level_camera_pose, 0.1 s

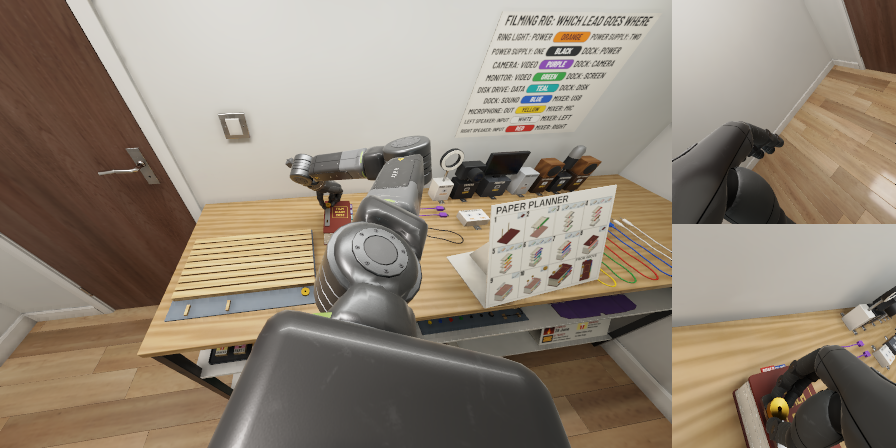R -26 534 664, 0 100 1, 74 0 67, 16, tips 15 29 124, 24 61 125, 6 60 124, -10 43 56, -22 42 51. L -347 107 -353, 0 100 0, 97 0 -22, 96, tips 15 12 123, 21 -106 124, 4 -106 125, -13 -107 122, -28 -104 102. Base. Head -77 44. Camera 622, 1 69 72, 100 -1 0
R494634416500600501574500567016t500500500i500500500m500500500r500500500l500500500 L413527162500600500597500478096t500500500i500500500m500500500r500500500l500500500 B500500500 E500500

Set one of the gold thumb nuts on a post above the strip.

R494634416501600501597499523002t502511497i499495498m500496498
